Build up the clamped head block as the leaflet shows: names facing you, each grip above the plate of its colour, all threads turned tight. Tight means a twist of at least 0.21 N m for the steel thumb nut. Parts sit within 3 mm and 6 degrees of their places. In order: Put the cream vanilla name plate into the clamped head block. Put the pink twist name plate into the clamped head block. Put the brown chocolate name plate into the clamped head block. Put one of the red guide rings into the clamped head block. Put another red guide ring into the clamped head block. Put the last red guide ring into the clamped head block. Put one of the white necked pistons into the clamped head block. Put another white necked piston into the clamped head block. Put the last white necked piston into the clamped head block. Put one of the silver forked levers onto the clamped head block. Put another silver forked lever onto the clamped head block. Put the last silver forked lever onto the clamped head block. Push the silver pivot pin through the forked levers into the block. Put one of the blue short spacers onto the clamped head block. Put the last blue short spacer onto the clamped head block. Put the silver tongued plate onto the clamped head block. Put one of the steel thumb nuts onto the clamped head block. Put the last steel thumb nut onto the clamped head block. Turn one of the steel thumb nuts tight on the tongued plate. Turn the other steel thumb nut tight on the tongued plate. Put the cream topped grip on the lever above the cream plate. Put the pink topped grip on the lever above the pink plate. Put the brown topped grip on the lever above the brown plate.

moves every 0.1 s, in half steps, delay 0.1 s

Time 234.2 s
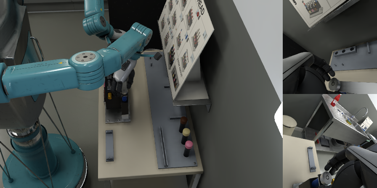C550 R486723441500600500434500425035t515521624i524571625m507572625e462661406 L481722492501600500429501430035t515478624i524428625m506428625e446653542

L500502500
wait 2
Rt500503500i500497500m500496500 Lt500497500i500503500m500503500
Rt500505500i500495500m500495500 Lt500495500i500505500m500504500
Rm500495500 Lm500504500
Rt500504500i500495500m500495500 Lt500496500i500505500m500504500
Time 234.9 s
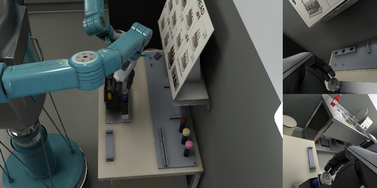C550 R486723441500600500434500425030t515524624i524569625m507569625e462661406 L482723492501600500429501430031t515476624i524430625m506431625e446653542

Rt500504500i500495500m500495500 Lt500496500i500505500m500504500
Rt500504500i500495500m500495500 Li500505500m500504500
Rt500499500i499500500m500499500 Lt500499500i500501500m500504500
Rt501508498i499496499m499495498 Lt500495499i499503499m500502499
Rt501517495i498492497m499491496 Lt501486496i498507498m500505498
Rt502523492i498489496m499488494 Lt502480494i498510497m499508496
R500500500500512500500m499489495e500496500 L498500500500510500500t501485496i499507498m500506498
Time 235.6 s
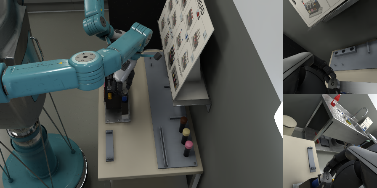C550 R486723441500600500434500425021t515528624i524564625m506564626e462661406 L482723492501600500429501430021t515471624i524436625m506435625e446653542

R500500500500552500500t502522493i499489497m499488496 L500500500500550500500t501484495i499509497m500508497e483486534
R498498502500590500500m500488496 L500500500500592502500
R498500502500610500500t501518494i499491497m500490496e507512459 L500500500500610502500t501484495e448484585
R500500502500612502500t501516495i498492497m500491496 L498500500500612500500t502481494i498510497m499509496
R500500500500610502500t500515496i498493498m499492497 L498500500500612500500t502479493i498510497m499510496e442494572
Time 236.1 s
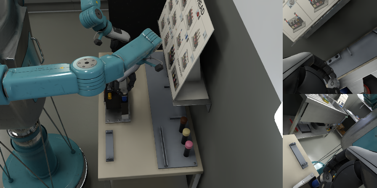C550 R486723441500600500404500472019t516529624i524563625m507564626e463662401 L482723492500600500402500478019t515470624i524437625m507436625e439650554

R500500500500606500500 L498500500500606500500t502478493i498511497m499511496e454482549
R500498502500586500500 L498500500498586500500
R500498502502566500500t501518494i499491497m500491496e492494434 L498500500498568500500e485470508
R500500502502558500500t501519494m500490496 L498500500500558502500
R500498500502556500500t501523492i498489496m500489495 L500500500500554500500e501488494
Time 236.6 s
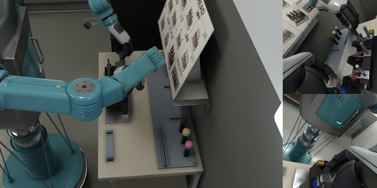C550 R486723441500600500416500554020t515528624i524563625m506563625e463663380 L481723492501600500420500560018t515469624i524436625m505436625e429645565

R500498502500554500500i498490497 L500500500500554500500
R502498502500554500500t501520494i498491498m499490496 L500500500500556500500e502542511
R502498502502556500500t501522493 L500500500500558500500
R502498502500558500500t502523492i498491497m499489495e483480455 L500500500500560500500
R502500500500570500500 L500500500500572500500
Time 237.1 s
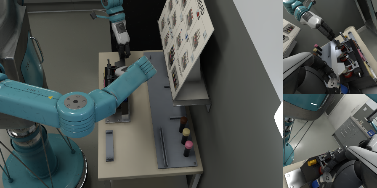C550 R485723441499600500454500589019t515529624i524562625m506563625e459661366 L481723492500600500459500591018t515470624i524437625m505436625e429650566

R504500501500586498500e476448458 L500500500500586500500e536542467
R502498500500580498500 L498500498500580500500
R502498500502558500500 L498500498500560500500
R502498502502540500500e493446509 L498500498500542500500e513510482
R502498502500536500500 L498498498500536500500
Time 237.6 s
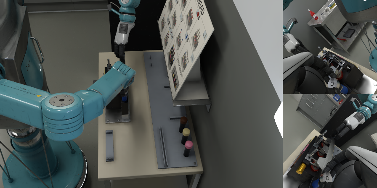C550 R485723441499600500516500599019t515529624i523562625m506563625e454649358 L482723492500600500523500597018t515470624i524437625m505437625e437660559

R504498503498536500500 L498498500502536500500
R502498500498536498500 L498500498502536498500
R500498500500536498500e493440541 L498500498502536498500e519498467
R500500500500538500500 L500498500500542500500
R500500500500544502500t501521493i499492497m500491496e506538475 L500500500502546500500
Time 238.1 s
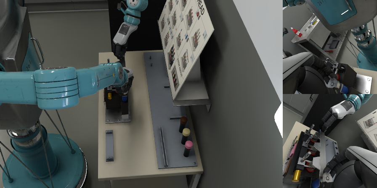C550 R485723441500600500548500588019t515529624i523562625m506563625e452632366 L482723492501600500553500585018t515470624i524437625m505437625e442662552

R502498500500550500500t502523492i499491497m500489496e509558469 L498500500502548498500
R502498500498550500500 L498500500502548498500
R502498498498562500500 L498500500502560498500
R502498500500586500500t504520494i499492498m499489496 L498500500502586498500e528496427
R502498498500606498500t503516495i499494498m499491496 L498500500502606500500
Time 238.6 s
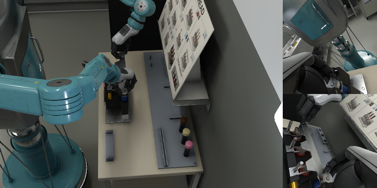C550 R485723441499600499582501557019t513529624i524562625m507564625e454641363 L482723492501600499586500552018t515471624i524438625m505437625e447663540

R502498498500614498500t504519494i498493498m499490496e531510588 L498500500504614501500e518486422
R502500500498614500500t503522493i498492497m500489495 L498500500502614498500
R500498500498614500500t503523492i498491497e521516600 L498498500502614498500
R500498498498594500500 L500498500502594498500t500477492m501508497
R498498500498550500500 L500498500502550498500
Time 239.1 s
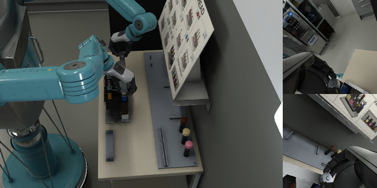C550 R486723442500600501592501461019t514529624i524562625m506563625e461646384 L481723492500600499589500455018t516471625i524437625m505438625e452660523

R498498500
Rt503517495i499494498m499491497 L500500500502502498500
Rt503515496
hold
hold
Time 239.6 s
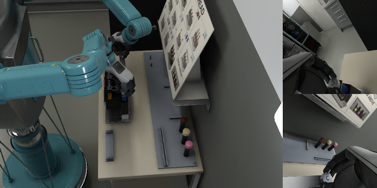C550 R486723442500600500581500442019t514529624i524562625m506564626e462647389 L481723492500600499577500437018t516471624i524437625m506437625e452659522

R498498498
hold
Lt498477492m500509496
Rt503516495
hold
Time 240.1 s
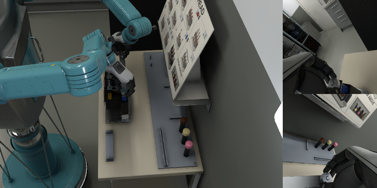C550 R486723441500600500582500442019t515529624i524562625m506563626e462647389 L482723492499600499577500437018t516471624i524437625m506437625e452659522

Rt502513496i499495498m500493497 Lt500482494i498509497m500507497
R498498500500498500500t500505499i500498499m500498499 L498500500502498498500t500493498i499503499m500503499
R498498500500496500500t499500500i500501500m500501500 L498500500502496498500t501500500i500499500m499500500
R498498498500492500500t499499500i500501500m500501500 L498500500500492498500t500501500i500499500m500499500
R498498498500484500500t500498500i500501500m500502500 L500500500500484498500t500501500i500498500m500498500
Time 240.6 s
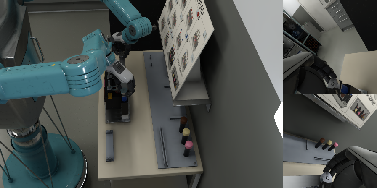C550 R486723441500600500582500443021t515528624i524563625m506564626e462647389 L481723492499600500578500438021t515472624i524436625m507436625e452659522

R498500498502450500500t500498500i500502500m500502500e494486461 L502502502500450498500t500502500i500498500m500497500e499504508
R500500500502414500500t500495500i500505500m500506500 L500502502500412498500t500504500i500495500m500495500
R500500500500394500500t500495500i499508500m500506500 L500500502500392498500t500507500i499493500m500494500
R498500500500388500500i499506500e473490405 L502500502500388500500i499495500e489510557
R498498500502388500500t500499500i500503500 L502500502500388500500t500503500
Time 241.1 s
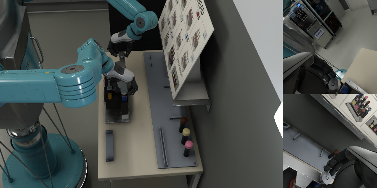C550 R485723441499600500600501496032t515523624i524569625m506570626e459644375 L481723492501600500599499489031t515477625i524431626m506431625e451662527

R498498500502390500500 L500498500500392500500t500499500
R500500500502414500500e478480460 L500498500498414500500e474498573
R502500500502440500500 L502498502498440500500
R502500500502454500500e491470503 L502500502500454500500
R500500500502458500500 L500500500500458500500
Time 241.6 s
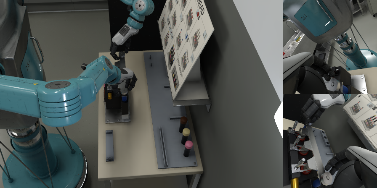C550 R485723441500600499569501572035t515522624i524572625m506572626e453640361 L481723492501600500574499568035t515478625i524428626m507428625e445662545

R502498500500458500500 L500500500498458500500
R502498500500458500500e501496506 L500500502498458500500
R504498501500458498500 L500500502500458500500
R500502498500456500500 L500500498500458500500
R500502498500456500500 L500500498498458500500e477488533
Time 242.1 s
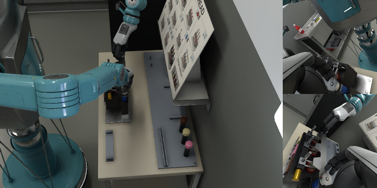C550 R485723441500600500536500593035t515522624i524572625m506572626e453638362 L481723493500600501542499591035t515478625i524428626m507428625e440662554

R498500500500456500500 L500500502498458500500
R500500500500444500500 L500500502500446500500
R500500500500424500500e519558521 L500500500500424498500e464470539
R500502500500414500500 L500500500500414498500e464450533
R500500502500424500500 L498498500498426500500e475440516
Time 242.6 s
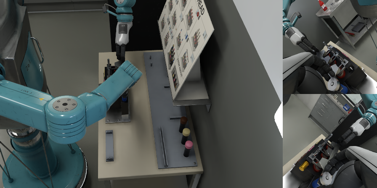C550 R485723441499600500486500599035t515522624i524572625m506572626e456655360 L482723492501600501492499600035t515478625i524428626m507428625e433657563

R500500500500438500500 L498498500498438500500
R500500500500444500500 L500500500498444500500
R500500500500444498500 L498500500498446502500e495466495
R500502500500444498500 L498500500500444502500e497508506
R500500500498442500500 L500500500500440500500
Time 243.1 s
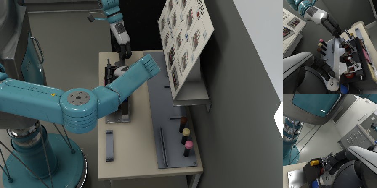C550 R485723441499600501432499574035t515522624i524572625m506572626e461662372 L481723492500600500438500579035t515478625i524428626m507428625e429643564

R500502500498440500500e512502565 L502500500500438500500
R500500500498430498500 L502498498500430500500
R500500500500412498500 L502500498500410498500
R500502502500396500500e501498595 L502500500498394498500e549516449
R502502502498390500500 L502500500498388498500
